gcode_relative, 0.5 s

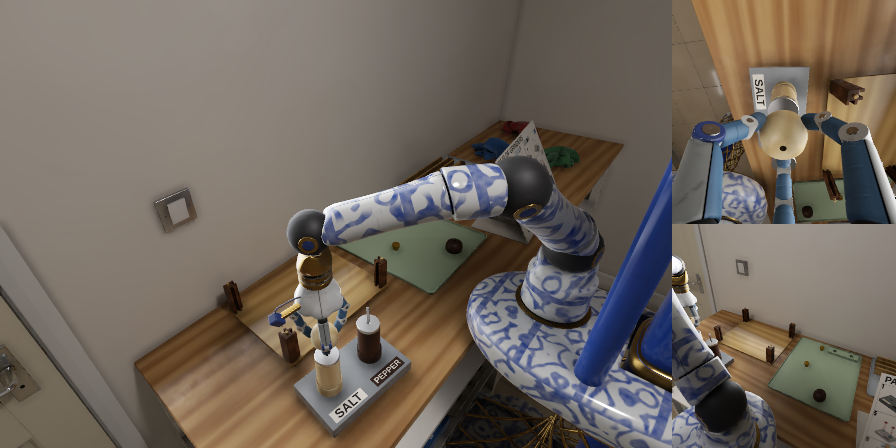R 346 470 204, 0 -1 -100, 81 -59 0, 46, tips 0 -31 146, 25 16 146, -28 16 146. Base. Camera -47 794 812, 59 -58 -56, -72 -69 -6

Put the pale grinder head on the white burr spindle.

G91 G1 X0.0 Y-0.2 Z-7.0 A0.0 B0.0 C0.0 S30.5
